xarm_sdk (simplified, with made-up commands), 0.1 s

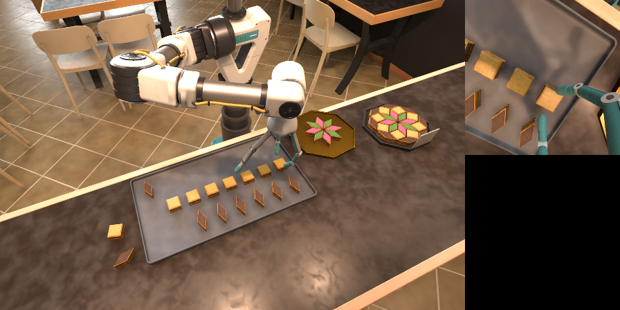R 518 -107 49, 0 0 -100, 6 100 0, 120, tips 0 -138 177, 27 15 200, -27 16 200. Base. Camera 950 -452 721, -59 26 -77, 44 90 -4
arm.set_servo_cartesian([517.6, -106.8, 49.2, 180.0, 0.0, 176.8])
arm.set_gripper_position(585)
arm.move_thumb(0.0, -137.8, 177.3)
arm.move_index(27.1, 15.3, 199.9)
arm.move_middle(-26.8, 15.6, 199.9)
base.move(0.0, 0.0, 0.0)

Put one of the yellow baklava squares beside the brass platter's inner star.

arm.set_servo_cartesian([519.0, -106.8, 31.7, 180.0, 0.0, 176.8])
arm.set_gripper_position(584)
arm.move_thumb(0.0, -137.0, 177.7)
arm.move_index(27.3, 15.3, 199.9)
arm.move_middle(-26.3, 15.5, 199.8)
base.move(0.2, -0.1, 0.0)
